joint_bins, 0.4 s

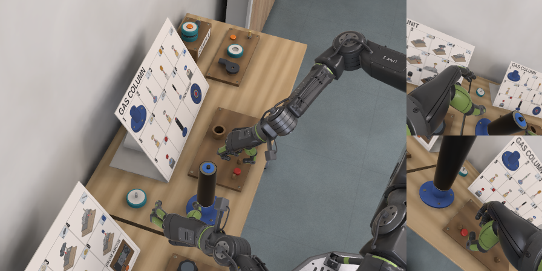R joints 78 21 -101 97 40 -61 72, 504 12 74, 0 0 -100, 94 35 0, 20, tips 16 22 106, 17 72 108, 7 43 74, -10 40 66, -21 39 59. L joints 32 83 -44 117 35 -24 119, 523 318 238, 49 -69 -53, -82 -57 -1, 73, tips 15 -3 124, 24 -91 125, 6 -91 125, -10 -40 66, -22 -39 59. Torso joints 411. Base. Camera 153 937 1427, 28 -56 -78, -87 -49 4

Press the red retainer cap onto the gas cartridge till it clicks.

118 128 120 120 116 138 135 55 128 128 128 128 128 128 128 128 128 128 128 128 128 128 128 128 128 128 128 129 128 128 195 128 128 128 128 128 128 128 128 128 128 128 128 128 128 128 128 128 128 128
